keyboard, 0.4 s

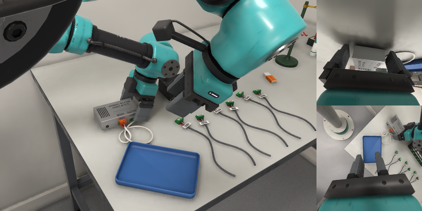R 51 304 419, -51 83 24, 6 -24 97, 31. L -49 549 707, -31 94 -16, 46 0 -89, 94. Camera 574, 3 61 79, 100 -5 0

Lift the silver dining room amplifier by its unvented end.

L> x55
